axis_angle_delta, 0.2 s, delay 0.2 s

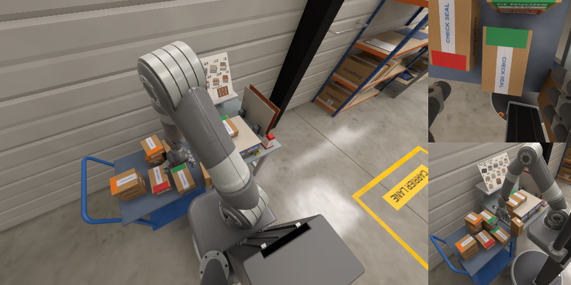R 429 165 214, -2 14 -99, 8 -99 -14, 134, tips 0 -80 176, 30 77 178, 0 77 179, -30 77 178. Base. Camera 5 127 1002, 51 -24 -82, -42 -91 0

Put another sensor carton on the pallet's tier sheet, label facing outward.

position: -0.2 0.3 -3.6; rotation: 0.06 -0.24 -0.97 1.9; gripper: 13.4; thumb: 0.0 0.0 0.0; index: 0.0 0.0 0.0; middle: 0.0 0.0 0.0; ring: 0.0 0.0 0.0
base: 0.0 0.0 0.0
